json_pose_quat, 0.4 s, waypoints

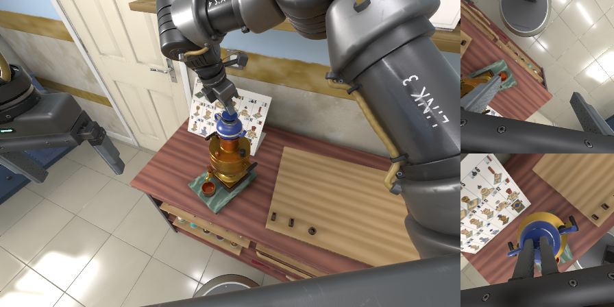R 601 -72 1189, 17 -33 -93, -89 -45 0, 11. L 325 208 1301, 0 0 -100, 0 100 0, 110. Camera 127 -10 1540, 64 -9 -77, -13 -99 0
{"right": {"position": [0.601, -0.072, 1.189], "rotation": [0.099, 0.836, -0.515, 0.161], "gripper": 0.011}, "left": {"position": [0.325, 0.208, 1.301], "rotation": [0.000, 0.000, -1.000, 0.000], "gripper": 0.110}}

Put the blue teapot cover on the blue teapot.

{"right": {"position": [0.601, -0.072, 1.178], "gripper": 0.000}}
